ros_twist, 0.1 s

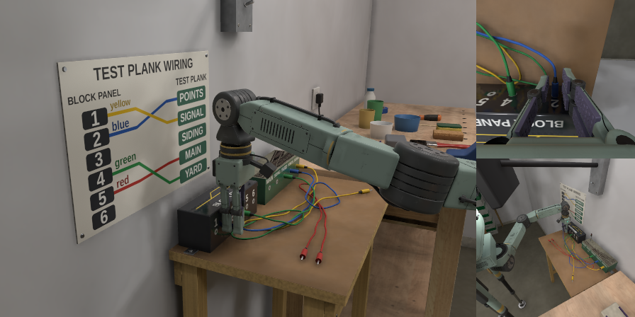R 791 208 913, 0 0 -100, -3 100 0, 22. Base. Camera 409 970 1304, 43 -86 -28, -90 -44 0

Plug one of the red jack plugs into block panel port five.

twist: {linear: {x: -0.041, y: -0.009, z: 0.111}, angular: {x: 0.00, y: 0.00, z: 0.26}}
gripper: {position: 0.034}
cmd_vel: {linear: {x: 0.000, y: 0.000}, angular: {z: 0.00}}
